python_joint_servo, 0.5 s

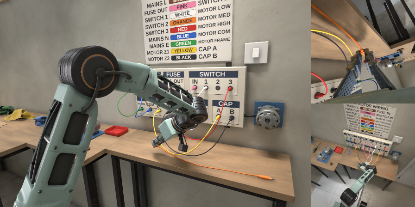R joints 21 20 2 101 55 67 -112, 562 41 63, 31 70 -64, -92 40 0, 11. Torso joints 89. Base. Camera -86 -352 412, 83 50 -23, 50 -86 -6
arm.servo_j([0.358, 0.344, 0.029, 1.761, 0.963, 1.175, -1.950])
arm.gripper.move(0.011)
torso.move(0.089)
base.move(0.000, 0.000, 0.000)

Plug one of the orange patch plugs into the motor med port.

arm.servo_j([0.312, 0.141, 0.005, 1.920, 1.028, 0.896, -1.687])
arm.gripper.move(0.000)
